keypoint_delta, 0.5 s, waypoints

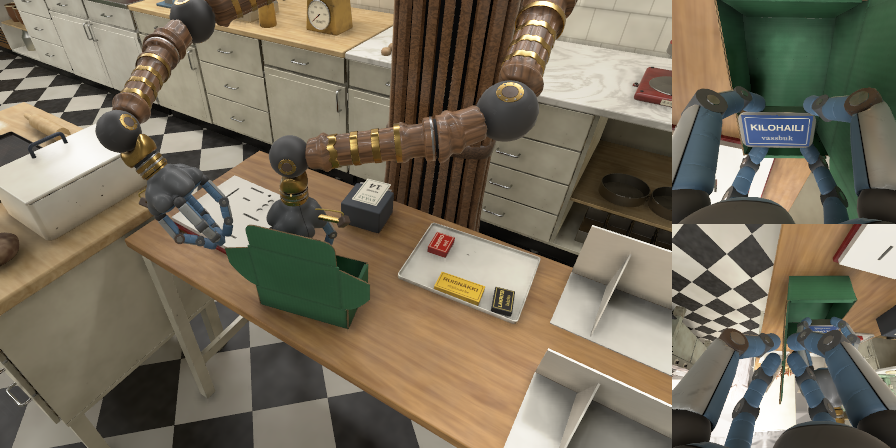R -276 647 736, 57 79 -22, 77 -43 46, 20, tips 0 -20 179, 20 0 179, 0 19 179, -20 0 179. L -105 756 769, 0 100 0, 43 0 -90, 75, tips 0 47 178, 47 2 178, -2 -48 178, -48 -1 178. Base. Camera 863, -2 65 76, 100 3 0

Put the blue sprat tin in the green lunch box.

R501500500499501501499501501i500500500m500500500r500500500 L495526499493499513506500486t500492497i488491496m509513496r514508496 B500500500
